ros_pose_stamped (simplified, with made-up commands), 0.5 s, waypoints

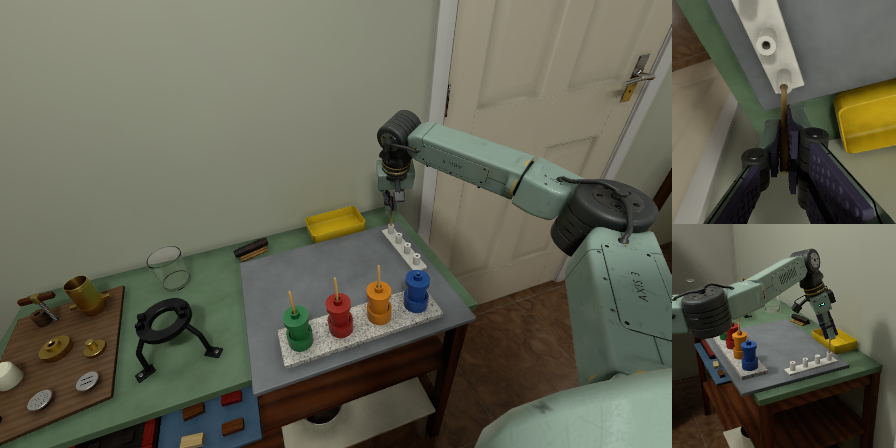R 901 98 115, 34 0 -94, 0 100 0, 4. Base. Camera 184 201 596, 80 6 -60, 1 -100 -8
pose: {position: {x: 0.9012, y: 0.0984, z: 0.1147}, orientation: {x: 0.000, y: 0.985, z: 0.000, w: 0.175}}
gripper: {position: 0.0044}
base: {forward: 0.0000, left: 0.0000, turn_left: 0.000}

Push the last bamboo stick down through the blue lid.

pose: {position: {x: 0.8978, y: 0.0982, z: 0.1664}, orientation: {x: 0.000, y: 0.985, z: 0.000, w: 0.174}}
gripper: {position: 0.0000}
base: {forward: -0.0001, left: 0.0000, turn_left: 0.000}
